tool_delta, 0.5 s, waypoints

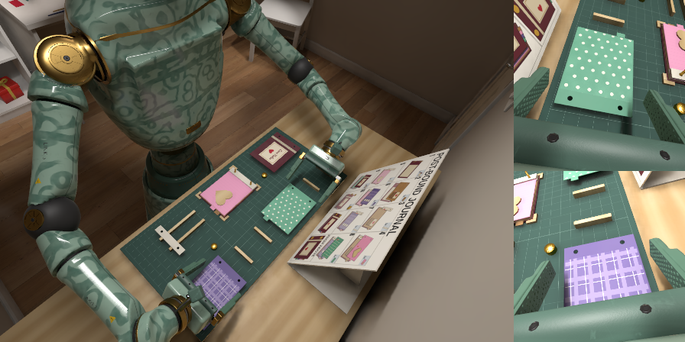R -30 720 197, 56 54 63, 75 -1 -66, 110. L 211 713 474, -55 55 -63, -75 0 66, 110. Base. Camera 780, 7 80 59, 100 -9 0

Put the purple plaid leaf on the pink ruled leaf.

R487496524 L500500500501500500500 B500500500
